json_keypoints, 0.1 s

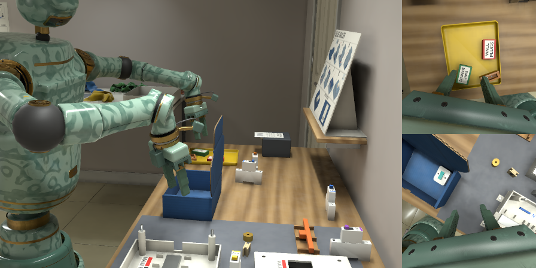R 506 -193 131, 19 18 -97, 67 -74 -1, 50. L 485 473 89, 23 -9 -97, -32 -95 1, 57. Base. Camera 679 -1213 533, -11 96 -25, 99 12 1
{"right": {"points": [482.7, -214.3, 247.0, 482.1, -166.8, 131.3, 529.0, -218.8, 131.0]}, "left": {"points": [457.3, 484.0, 204.8, 472.5, 437.0, 88.9, 497.1, 509.6, 88.1]}, "base": [0.0, 0.0, 0.000]}

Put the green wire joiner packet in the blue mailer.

{"right": {"points": [483.0, -214.5, 246.8, 482.4, -167.0, 131.1, 529.2, -219.0, 130.7]}, "left": {"points": [455.3, 491.8, 185.3, 470.6, 445.0, 69.3, 495.5, 517.5, 68.7]}, "base": [0.0, -0.1, -0.001]}
